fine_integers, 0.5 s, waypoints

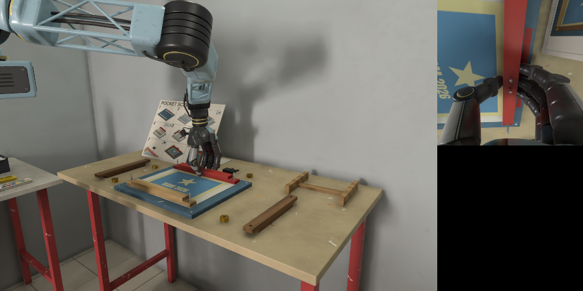R 699 98 41, 6 2 -100, 93 36 6, 24, tips 0 -24 175, 30 23 177, 0 23 177, -30 23 178. Camera 168 -948 433, 48 84 -25, 86 -50 -2
69856,9834,4146,17608,25566,753,2374,0,-2370,17471,3034,2331,17749,0,2333,17722,-3034,2326,17769

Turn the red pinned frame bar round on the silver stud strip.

69871,9829,4106,17614,25557,759,3423,0,-3088,17491,3034,3034,17789,0,3034,17761,-3034,3026,17804
